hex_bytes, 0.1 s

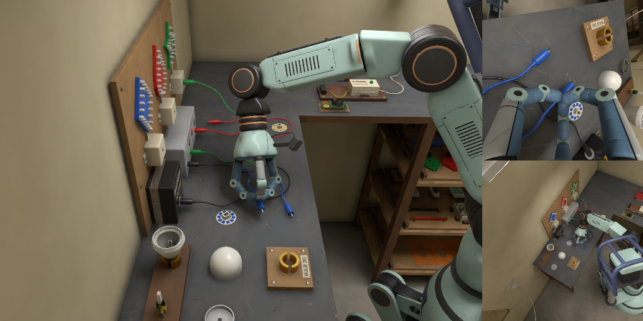R 39 574 615, 8 80 -60, -80 -31 -52, 1, tips 0 -10 132, 6 3 129, -8 6 132. Base. Camera 1452, 0 60 80, 100 0 0

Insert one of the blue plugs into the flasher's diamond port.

80081B7957C37E2852FFF8008008007ED7F97E980E7FF7F4800800800
